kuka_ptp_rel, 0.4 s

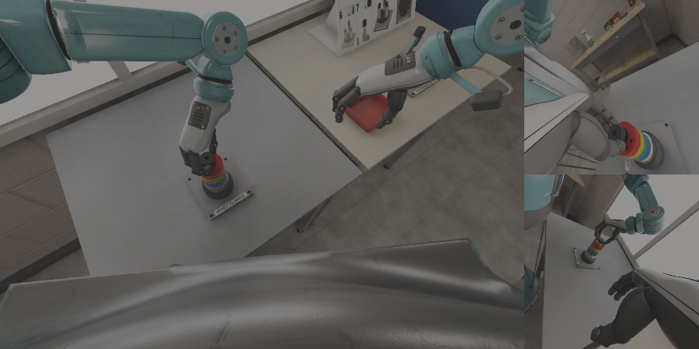R joints 83 73 -79 121 101 -56 -25, 405 -229 1004, 0 0 -100, 36 93 0, 62, tips 15 8 124, 22 85 125, 4 85 125. L joints 98 12 -106 87 119 -100 -135, 375 85 952, -1 -1 -100, 89 -47 0, 23, tips 15 -28 124, 21 -67 125, 4 -65 125. Torso joints 323. Base. Camera 125 -6 1357, 44 -4 -90, -9 -100 0

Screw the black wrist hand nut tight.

R: PTP_REL {A1 -0.03, A2 -0.01, A3 -0.01, A4 -0.11, A5 0.07, A6 0.01, A7 -0.13}
R: GRIP(62.7)
L: PTP_REL {A1 1.47, A2 -4.00, A3 -1.50, A4 5.52, A5 -9.60, A6 -4.91, A7 -17.40}
L: GRIP(25.6)
L: SET_thumb({thumb_x -3.3, thumb_y 26.3, thumb_z 8.7})
L: SET_index({index_x 0.6, index_y -17.4, index_z 5.2})
L: SET_middle({middle_x -0.4, middle_y -9.5, middle_z 3.6})
